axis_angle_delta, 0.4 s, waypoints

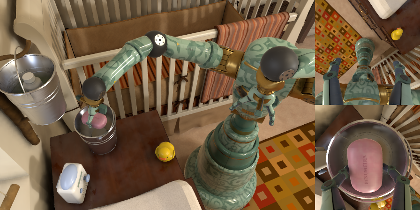R 442 -496 165, 2 -20 -98, -99 -10 0, 49, tips 0 -33 96, 0 27 97. L 353 -39 364, 0 0 -100, -1 -100 0, 83, tips 0 50 96, 0 -49 97. Camera 778 -89 868, -55 -27 -79, -45 89 0

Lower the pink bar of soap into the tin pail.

right position: 0.0 -0.2 -6.6; rotation: 0.71 -0.10 -0.70 0.7; gripper: 3.4; thumb: 0.0 1.6 -0.2; index: 0.0 -2.3 -0.6
left position: 0.0 0.0 0.0
